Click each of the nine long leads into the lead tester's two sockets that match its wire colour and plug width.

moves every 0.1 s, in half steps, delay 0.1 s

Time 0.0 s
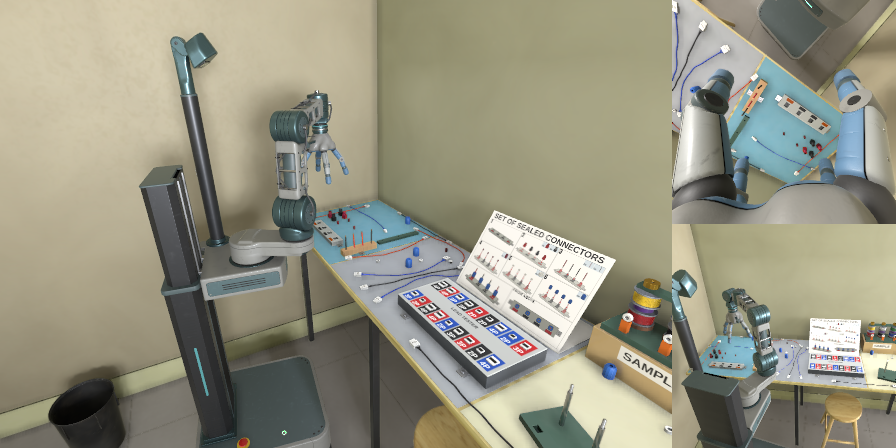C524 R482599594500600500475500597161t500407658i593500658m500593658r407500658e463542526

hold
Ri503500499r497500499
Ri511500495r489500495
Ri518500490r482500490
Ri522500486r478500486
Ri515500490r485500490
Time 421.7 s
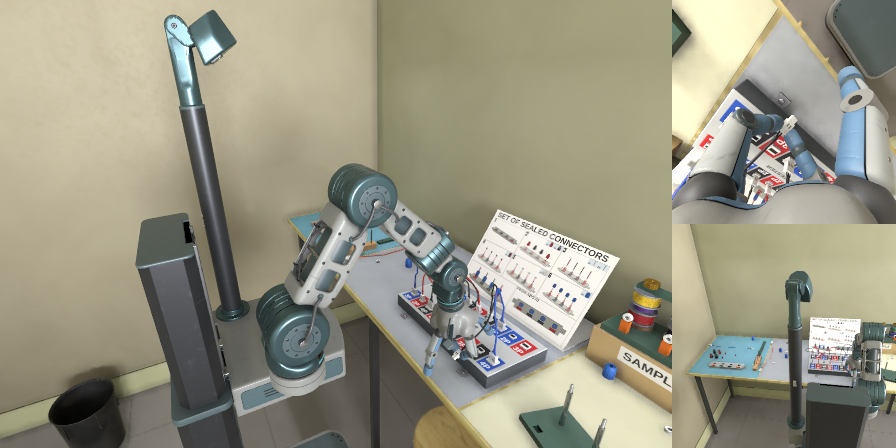C524 R568669424524597510460500591008t500486657i597500656m500513657r403500655e508554397

hold
Rt500507497m500490495
R499502502t500505498m500493496
R499506502t500504498i502500499m500494497r498500499
R497510501t500503499i505500497m500495498r495500498
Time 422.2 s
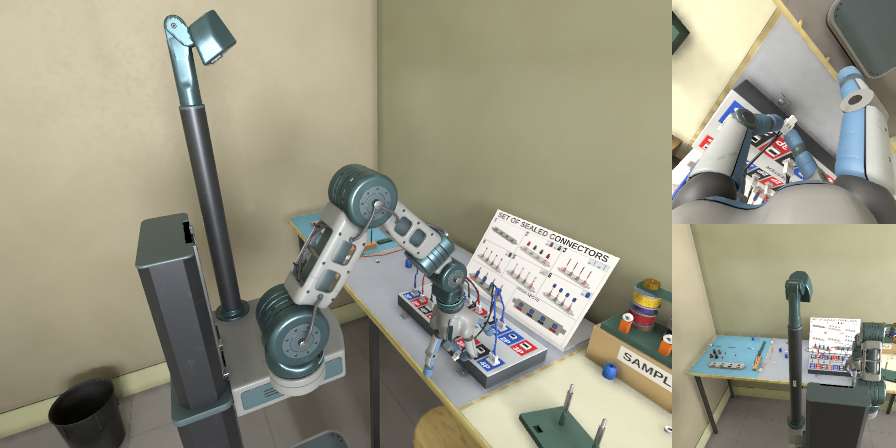C524 R568670425524597510460500591009t500486657i598500656m500513657r403500655e508554398

R498510499i508500496m500496498r492500496
R498510499i509500495r491500496
R500512500t500502499i508500495m500497498r491500495
R500512500i507500495m500497499r493500496
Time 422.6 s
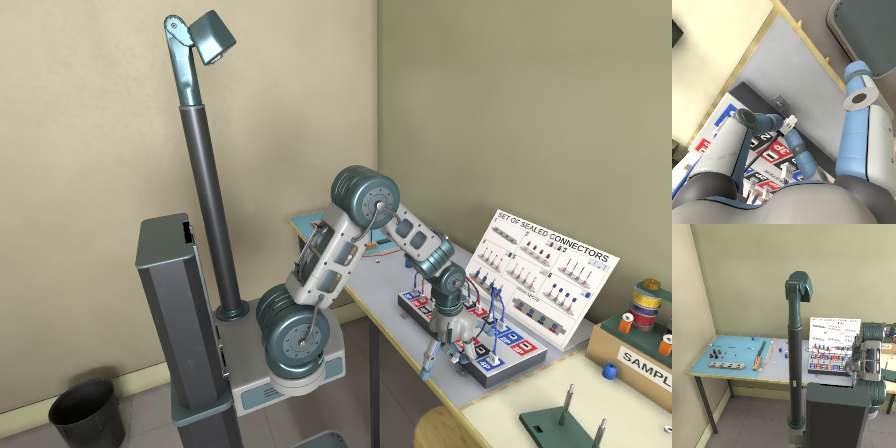C524 R568672425524597510460500591010t500485657i607500651m500514657r393500651e510555398

R500510500i506500496r494500496
R500510500i505500497r495500497
R500512500i504500498r496500497
R500512500i503500498r497500498
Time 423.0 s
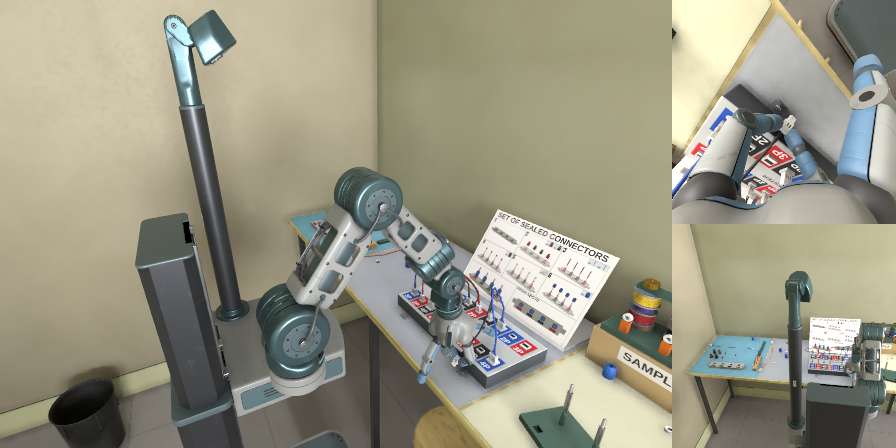C524 R568674425524597510460500591010t500485657i614500647m500514657r387500647e511556399

R500510500r498500498
R500506500i502500499m500497499
R500504500r499500499
Rr499500499
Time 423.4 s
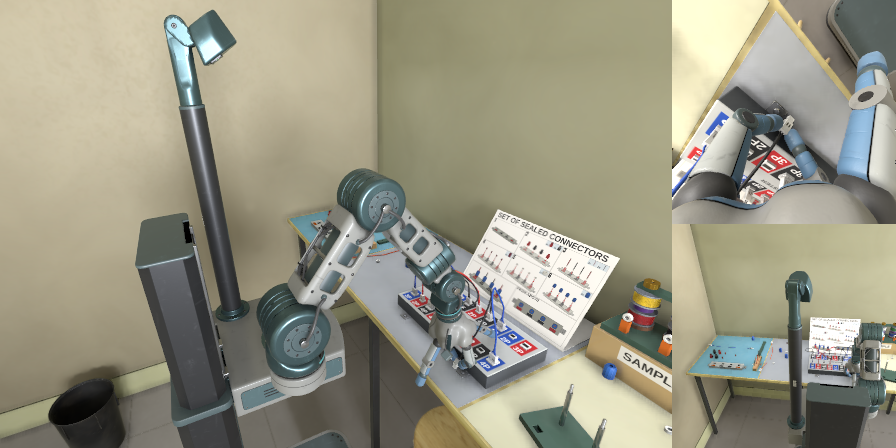C524 R568676425524597510460500591010t500485657i616500645m500514658r385500645e512557399

Ri502500498
Ri503500497
hold
Rt500503499i501500499m500495497r501500501
R500502500i499500501r503500502
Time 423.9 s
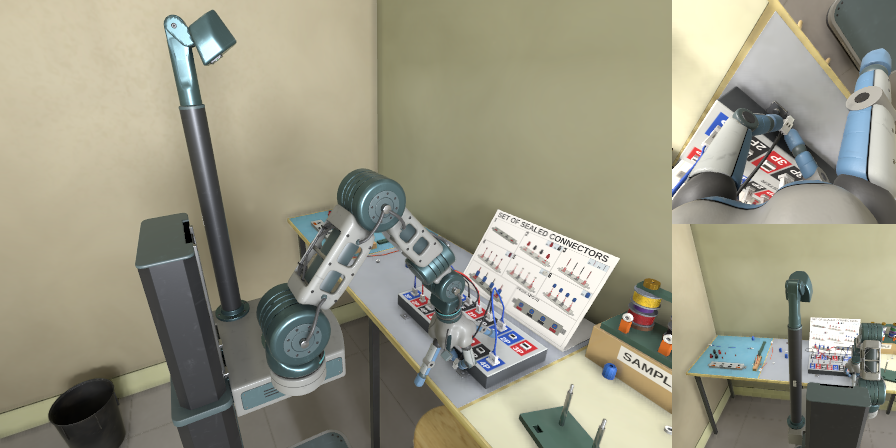C524 R568676425524597510460500591010t500486657i619500643m500514658r384500644e512557399

R498504499r503500503
R496504499499500502500i497500503m500495498r504500503
R493502497i498500502r504500503
R491502496
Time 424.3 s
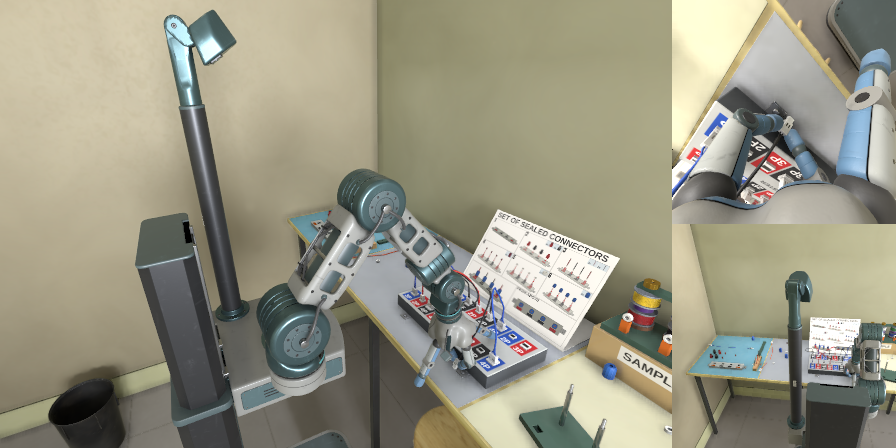C524 R568676425523597510460500591009t500486657i617500644m500514657r388500647e512556399

R491502496499500502500
R493502495
R495502496
hold
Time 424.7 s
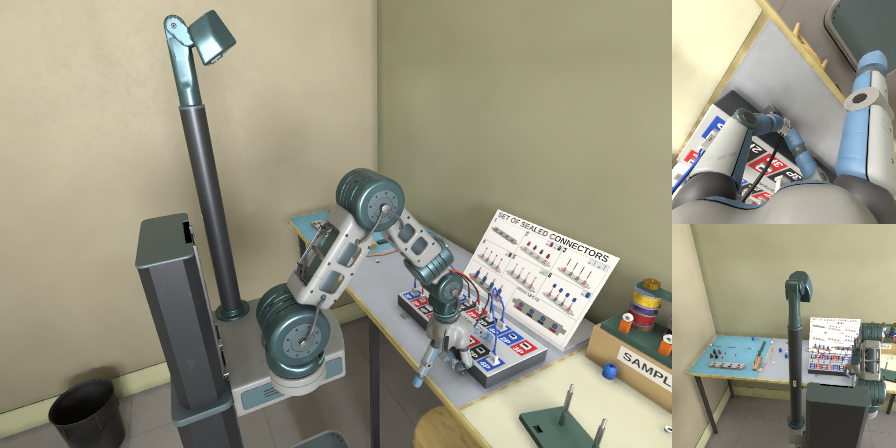C524 R566676424523597510459500591009t500486657i616500645m500514657r390500649e511556399

R498502499
hold
hold
R500496500t500504498m500493497r502500501
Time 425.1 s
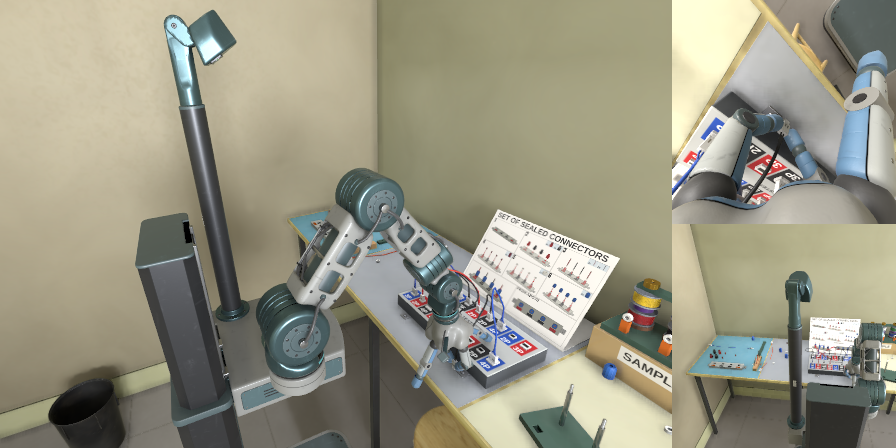C524 R566677424523597510459500591009t500486657i616500645m500514657r390500649e511556399

R500492500501500498500t500505498i498500502m500491496r505500503
R500488500t500506497i496500503r506500504
R500486500i495500503r507500504
R502476501499500504500i496500503r506500503
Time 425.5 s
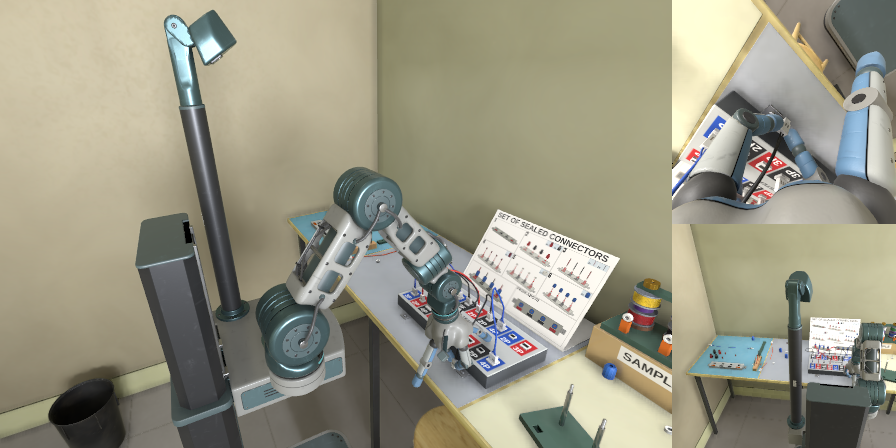C524 R566675423523597510460500591008t500486657i614500647m500513657r394500652e510555398

R504466501498500506500i495500503
R513462501501500498500i494500504r504500502
R522464498504500491500
R537464497506500483500i496500503r503500501
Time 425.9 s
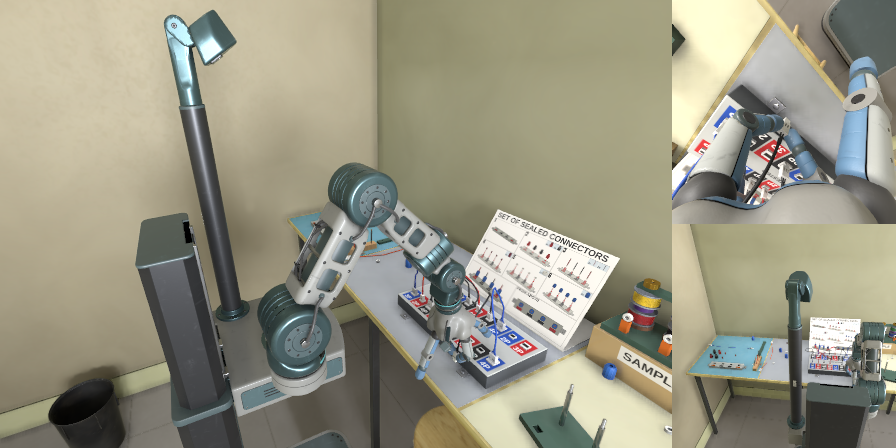C524 R567668424523597510460500591008t500486657i607500651m500513657r400500655e507552396

R549464501510500480500
R550478510508500484500i499500500
R546492515505500487500i503500498e511512504
R533502515503500493500i504500497
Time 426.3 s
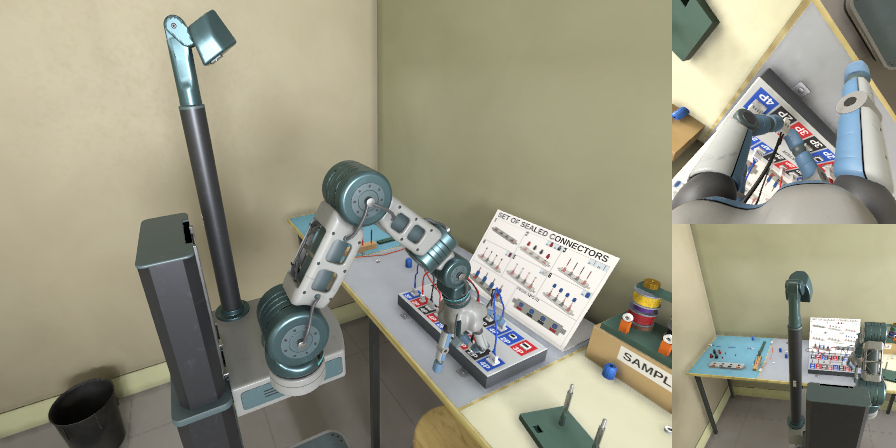C524 R577662425535593515459500591008t500486657i605500653m500513657r403500655e507552395

R520502510
R509502505501500498500
R504502501501500498500
hold
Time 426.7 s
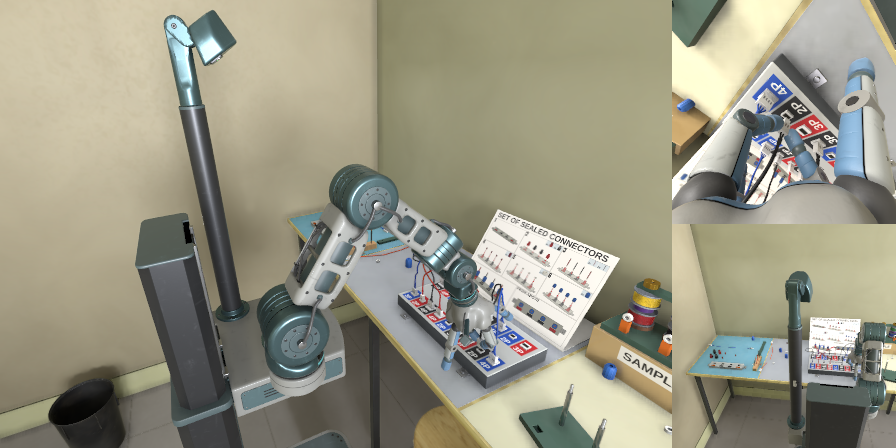C524 R581663427537591516459500591008t500486657i609500651m500513657r403500655e508553396

hold
hold
R502502501498498499500
R502506501496496499500
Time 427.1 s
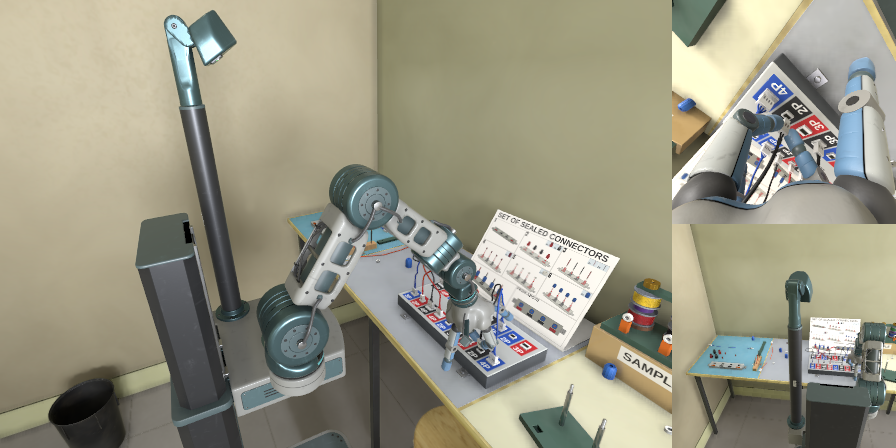C524 R581663426537591516459501591008t500486657i609500650m500513657r403500655e508554396

R504508501
R503508503498498499500
R502510501498498499500
R500512500
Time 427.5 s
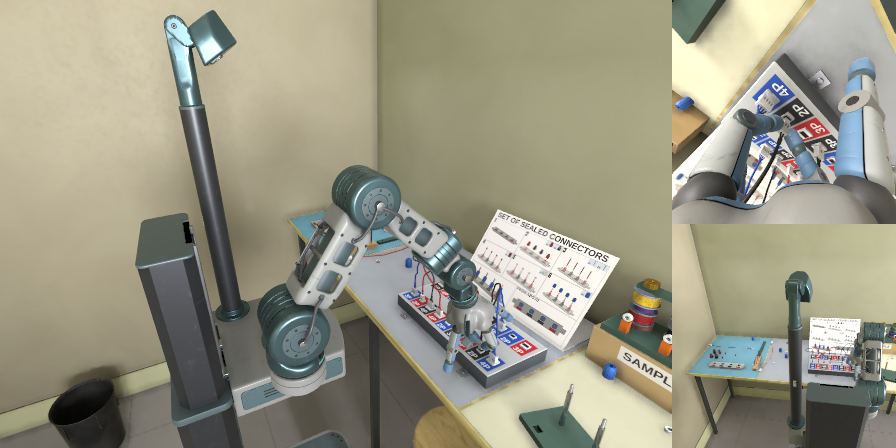C524 R582664427538591515457503590008t500486657i609500650m500513657r403500655e510554397

R502510501502500501500
R504504501504500501500
hold
hold
